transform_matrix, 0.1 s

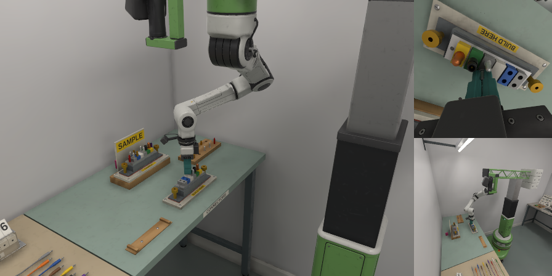R 555 -75 885, 0 0 -100, -59 81 0, 6. Base. Camera -170 939 1614, 48 -77 -43, -85 -53 -1
matrix: -0.806 -0.592 -0.004 0.555 -0.592 0.806 0.001 -0.075 0.003 0.004 -1.000 0.885; gripper: 0.006
base: 0.000 0.000 0.000

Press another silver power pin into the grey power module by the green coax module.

matrix: -0.806 -0.592 0.004 0.555 -0.592 0.806 -0.001 -0.075 -0.002 -0.003 -1.000 0.885; gripper: 0.021
